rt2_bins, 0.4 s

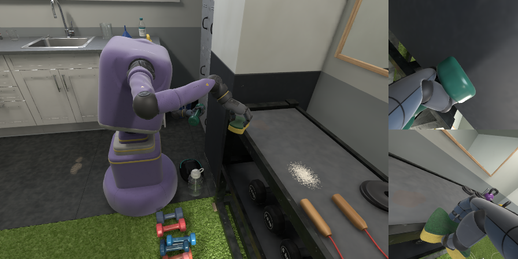R 520 -505 910, 19 -2 -98, 73 -67 15, 32, tips 16 15 107, 26 63 107, 7 63 107. L 476 22 701, 54 -30 78, -69 37 62, 0, tips 17 -40 103, 26 -43 105, 7 -43 105. Camera 178 -1210 1380, 16 81 -56, 98 -18 2

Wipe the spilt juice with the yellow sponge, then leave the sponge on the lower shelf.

0 83 141 75 128 128 156 199 129 127 128 128 128 128 128 128 128 128 128 128 128 128 128 255 128 128 128 128 128 128 128 128 128
